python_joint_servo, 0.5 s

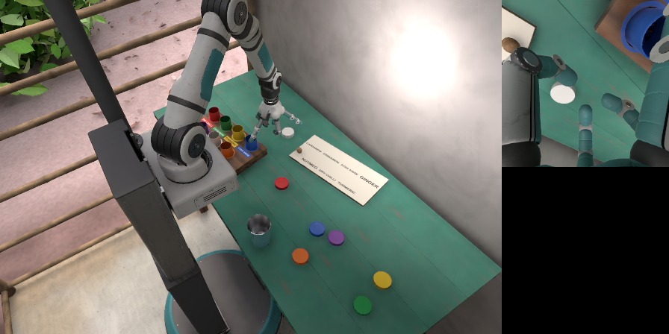R joints -28 44 110 0 25 -53, 488 226 100, 0 0 -100, 16 99 0, 40, tips 0 -28 133, 111 -36 131, 16 23 132, -16 23 133, -113 -37 129. Torso joints 890. Base. Camera -66 -694 1123, 28 59 -76, 86 -51 -9
arm.servo_j([-0.482, 0.772, 1.928, 0.003, 0.442, -0.932])
arm.gripper.move(0.040)
arm.move_thumb(0.000, -0.028, 0.133)
arm.move_index(0.111, -0.036, 0.131)
arm.move_middle(0.016, 0.023, 0.132)
arm.move_ring(-0.016, 0.023, 0.133)
arm.move_little(-0.113, -0.037, 0.129)
torso.move(0.890)
base.move(0.000, 0.000, 0.000)

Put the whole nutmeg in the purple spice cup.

arm.servo_j([-0.267, 0.820, 1.863, -0.009, 0.456, -1.135])
arm.move_index(0.113, -0.037, 0.129)
